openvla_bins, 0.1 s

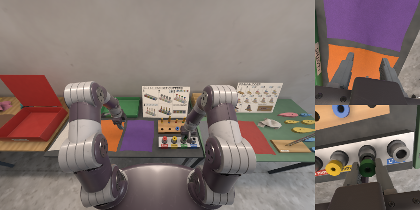R 202 233 765, 0 66 75, 100 0 0, 31. L -258 143 771, 1 67 74, -1 74 -67, 52. Base. Head 0 48. Camera 838, 0 -67 -74

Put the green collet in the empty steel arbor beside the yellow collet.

128 130 129 128 128 128 0 128 128 128 128 128 128 141 128 128 128 128 128
